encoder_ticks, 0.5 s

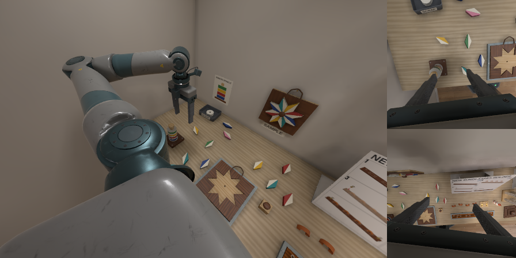R joints 125 -5 -127 28 -40 105 -152, 723 -39 527, 0 0 -100, 0 -100 0, 128. L joints 87 105 -77 135 -83 96 -133, 300 520 238, 0 0 -100, 27 -96 0, 88. Torso joints 733. Base. Head 60 46. Camera 96 72 658, 35 60 -73, 86 -50 0
3472,1987,606,2363,1591,3244,319,128,3033,3238,1168,3586,1105,3140,529,88,733,0,0,2048,2727,2575

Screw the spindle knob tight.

3471,1986,606,2360,1591,3244,318,128,3006,3358,1052,3528,1023,3029,506,65,733,0,0,2048,2725,2573
